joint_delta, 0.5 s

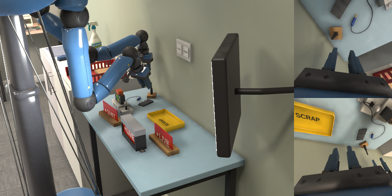R joints -11 -6 130 4 -93 -7, 463 -128 174, 47 16 -87, -32 95 0, 25. L joints -10 33 73 0 -104 47, 626 117 138, 4 -1 -100, -60 80 -4, 33. Torso joints 725. Base. Camera -508 -1575 824, 51 77 -38, 82 -57 -5

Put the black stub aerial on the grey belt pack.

R499500500500500501500 L454539387497548383500 B500500500
